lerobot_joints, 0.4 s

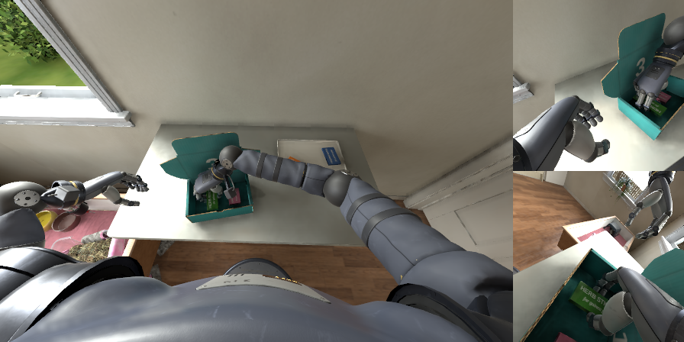R joints 55 -2 -83 78 74 -58 -34, 381 200 891, 0 0 -100, -27 96 0, 36, tips 15 19 124, 24 70 125, 6 70 125, -10 42 56, -22 42 51. L joints -31 33 47 126 77 -81 -1, 323 391 994, -2 -40 -92, -100 4 0, 34, tips 15 -22 124, 21 -71 126, 4 -71 125, -12 -72 122, -27 -74 109. Torso joints 785. Base. Head 5 56. Camera 121 6 1484, 55 5 -83, 8 -100 0
{"right_j1.pos": 55.0, "right_j2.pos": -1.7, "right_j3.pos": -82.8, "right_j4.pos": 78.0, "right_j5.pos": 73.8, "right_j6.pos": -58.1, "right_j7.pos": -33.9, "right_grip.pos": 37, "right_thumb_x.pos": 14.7, "right_thumb_y.pos": 19.0, "right_thumb_z.pos": 124.0, "right_index_x.pos": 23.7, "right_index_y.pos": 69.6, "right_index_z.pos": 125.3, "right_middle_x.pos": 6.0, "right_middle_y.pos": 69.5, "right_middle_z.pos": 125.1, "right_ring_x.pos": -10.4, "right_ring_y.pos": 42.5, "right_ring_z.pos": 55.8, "right_little_x.pos": -22.1, "right_little_y.pos": 42.0, "right_little_z.pos": 50.7, "left_j1.pos": -31.3, "left_j2.pos": 33.4, "left_j3.pos": 47.2, "left_j4.pos": 126.2, "left_j5.pos": 77.2, "left_j6.pos": -80.6, "left_j7.pos": -0.8, "left_grip.pos": 35, "left_thumb_x.pos": 15.0, "left_thumb_y.pos": -22.5, "left_thumb_z.pos": 124.3, "left_index_x.pos": 20.6, "left_index_y.pos": -71.4, "left_index_z.pos": 125.8, "left_middle_x.pos": 3.6, "left_middle_y.pos": -70.8, "left_middle_z.pos": 125.4, "left_ring_x.pos": -12.4, "left_ring_y.pos": -71.6, "left_ring_z.pos": 122.0, "left_little_x.pos": -27.4, "left_little_y.pos": -73.7, "left_little_z.pos": 109.4, "t1.pos": 785.3, "forward.pos": 0.0, "left.pos": 0.0, "turn_left.pos": 0.0, "pan.pos": 4.8, "tilt.pos": 56.4}

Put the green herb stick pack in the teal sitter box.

{"right_j1.pos": 56.5, "right_j2.pos": -1.8, "right_j3.pos": -87.9, "right_j4.pos": 75.4, "right_j5.pos": 77.1, "right_j6.pos": -52.8, "right_j7.pos": -35.4, "right_grip.pos": 22, "right_thumb_x.pos": 14.7, "right_thumb_y.pos": 36.0, "right_thumb_z.pos": 121.0, "right_index_x.pos": 22.6, "right_index_y.pos": 60.2, "right_index_z.pos": 123.3, "right_middle_x.pos": 6.4, "right_middle_y.pos": 61.2, "right_middle_z.pos": 123.0, "right_ring_x.pos": -10.6, "right_ring_y.pos": 42.7, "right_ring_z.pos": 55.7, "right_little_x.pos": -21.7, "right_little_y.pos": 42.0, "right_little_z.pos": 50.6, "left_j1.pos": -31.4, "left_j2.pos": 33.5, "left_j3.pos": 47.3, "left_j4.pos": 126.3, "left_j5.pos": 77.3, "left_j6.pos": -80.7, "left_j7.pos": -0.7, "left_grip.pos": 35, "left_thumb_x.pos": 15.0, "left_thumb_y.pos": -22.9, "left_thumb_z.pos": 124.2, "left_index_x.pos": 20.6, "left_index_y.pos": -71.3, "left_index_z.pos": 125.8, "left_middle_x.pos": 3.7, "left_middle_y.pos": -70.8, "left_middle_z.pos": 125.3, "left_ring_x.pos": -12.4, "left_ring_y.pos": -71.9, "left_ring_z.pos": 122.5, "left_little_x.pos": -27.6, "left_little_y.pos": -74.0, "left_little_z.pos": 109.6, "t1.pos": 784.3, "forward.pos": 0.0, "left.pos": 0.0, "turn_left.pos": 0.0, "pan.pos": 4.9, "tilt.pos": 56.3}
